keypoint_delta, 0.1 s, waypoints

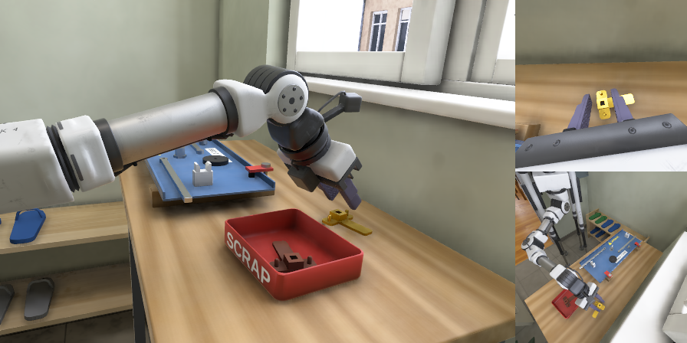R 144 204 559, 54 73 42, 61 0 -79, 36. Camera 213, 1 29 96, 100 -5 0

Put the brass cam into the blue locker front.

R498518500
